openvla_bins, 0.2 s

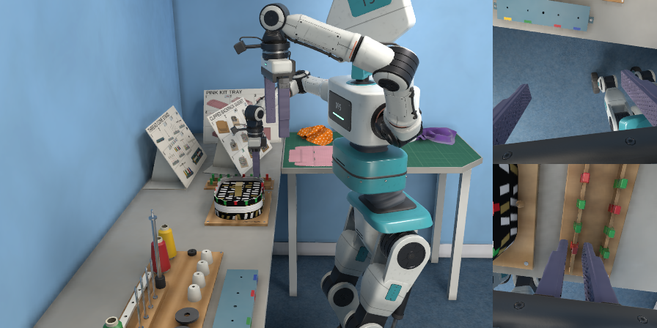R 43 42 2048, 4 94 34, 10 -34 93, 21. L 76 -97 1236, 4 94 34, -18 -32 93, 128. Base. Camera 790, -4 -94 -34

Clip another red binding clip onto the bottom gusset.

129 136 131 128 128 128 42 128 128 128 128 128 128 255 128 128 128
